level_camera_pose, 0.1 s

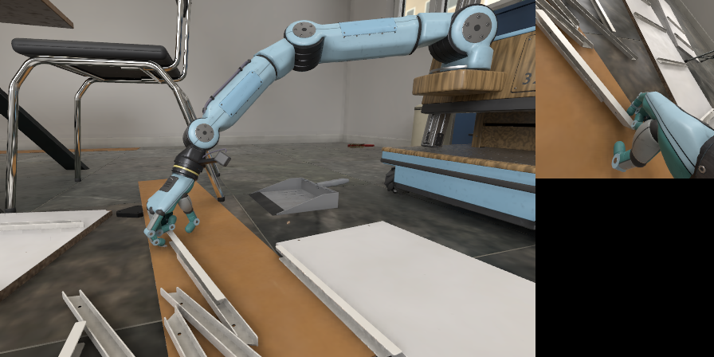R -200 254 565, 7 99 8, -63 10 -77, 34, tips 15 13 110, 15 80 110, 6 43 74, -10 40 66, -22 39 60. Camera 262, 0 21 98, 100 0 0
R450563391507599508437510423034t500500500i500500500m500500500r500500500l500500500

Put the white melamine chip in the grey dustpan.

R448564392507599508437511423034i500501500r500501499l500499499
